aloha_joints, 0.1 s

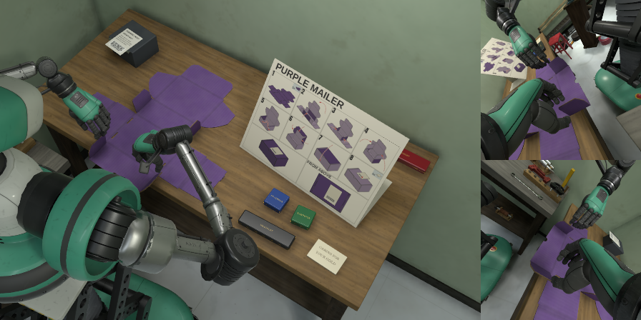R joints 27 45 -48 115 66 -64 -31, 357 -60 895, -1 0 -100, 19 98 -1, 35, tips 15 22 124, 21 72 125, 4 72 125, -13 72 122, -28 74 109. L joints 40 54 -56 101 95 -67 -69, 391 157 889, 1 -1 -100, 15 99 -1, 35, tips 15 -22 124, 21 -72 125, 4 -72 125, -12 -72 122, -27 -75 109. Torso joints 347. Base. Camera -241 -602 2103, 50 22 -84, 41 -91 0
[0.704, 0.945, -0.981, 1.755, 1.660, -1.174, -1.201, 0.37, 0.015, -0.022, 0.124, 0.021, -0.072, 0.125, 0.004, -0.072, 0.125, -0.012, -0.072, 0.122, -0.027, -0.075, 0.109, 0.477, 0.777, -0.844, 2.016, 1.156, -1.114, -0.532, 0.36, 0.015, 0.022, 0.124, 0.021, 0.072, 0.125, 0.004, 0.072, 0.125, -0.013, 0.072, 0.122, -0.028, 0.074, 0.109, 0.347, 0.000, 0.000, 0.000]

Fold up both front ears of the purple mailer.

[0.683, 0.911, -0.999, 1.694, 1.640, -1.162, -1.251, 0.37, 0.015, -0.022, 0.124, 0.021, -0.072, 0.125, 0.004, -0.072, 0.125, -0.012, -0.072, 0.122, -0.027, -0.075, 0.109, 0.447, 0.759, -0.866, 2.024, 1.077, -1.083, -0.465, 0.37, 0.015, 0.022, 0.124, 0.021, 0.072, 0.125, 0.004, 0.072, 0.125, -0.013, 0.073, 0.122, -0.028, 0.075, 0.109, 0.347, 0.000, 0.000, 0.000]
